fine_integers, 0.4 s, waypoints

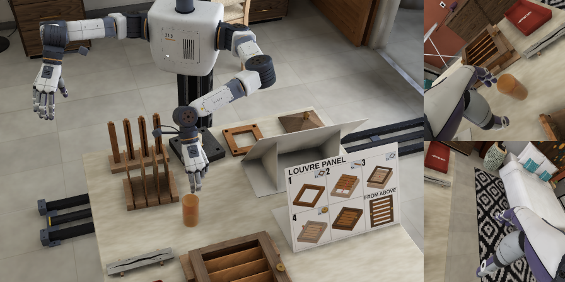R 668 -272 1132, 0 0 -100, 100 0 0, 96, tips 15 -12 123, 21 106 124, 4 106 125, -13 107 122, -28 104 102. L 708 187 924, -1 0 -100, -85 -52 1, 73, tips 15 -3 124, 24 -91 125, 6 -91 125, -10 -40 66, -22 -39 60. Base. Camera 1735 462 2125, -71 -14 -69, -21 98 2
66793,-27242,113174,22217,22209,-5,9600,1496,-1207,12306,2111,10566,12424,396,10633,12532,-1254,10669,12162,-2814,10437,10222,70838,18715,92366,27371,-15401,-148,7306,1497,-282,12405,2404,-9107,12539,640,-9068,12482,-984,-4035,6595,-2155,-3940,5959,0,0,0

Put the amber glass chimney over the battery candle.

66778,-27250,113158,22221,22215,-1,9600,1492,-1200,12307,2112,10562,12425,393,10631,12533,-1256,10666,12164,-2815,10434,10224,75642,19539,90208,27251,-15737,-47,7590,1498,-159,12404,2401,-9214,12536,639,-9189,12481,-984,-4034,6601,-2129,-3903,5926,2,-2,0
